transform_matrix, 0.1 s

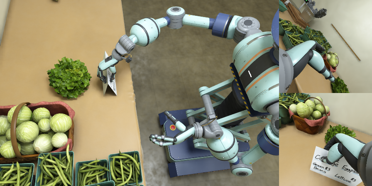R 715 -168 110, 3 34 -94, 100 2 3, 16, tips 15 29 124, 21 58 126, 4 61 125, -13 61 122. L 516 148 250, 79 -61 -2, -61 -79 -1, 96, tips 15 12 123, 21 -106 124, 4 -106 125, -13 -107 122. Camera 678 423 1051, -11 -47 -88, -99 13 5
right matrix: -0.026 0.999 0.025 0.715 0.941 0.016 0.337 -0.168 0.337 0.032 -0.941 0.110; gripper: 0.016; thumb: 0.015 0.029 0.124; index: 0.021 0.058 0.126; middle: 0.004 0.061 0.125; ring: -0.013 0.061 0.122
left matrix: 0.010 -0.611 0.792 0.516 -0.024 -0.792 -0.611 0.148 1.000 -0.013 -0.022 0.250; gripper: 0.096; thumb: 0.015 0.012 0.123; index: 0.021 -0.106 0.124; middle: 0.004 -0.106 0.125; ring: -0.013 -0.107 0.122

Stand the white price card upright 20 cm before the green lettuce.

right matrix: -0.026 0.999 0.025 0.714 0.941 0.016 0.337 -0.168 0.336 0.032 -0.941 0.108; gripper: 0.001; thumb: 0.015 0.037 0.122; index: 0.021 0.053 0.124; middle: 0.004 0.059 0.124; ring: -0.012 0.060 0.121
left matrix: 0.009 -0.611 0.792 0.516 -0.024 -0.791 -0.611 0.148 1.000 -0.013 -0.022 0.250
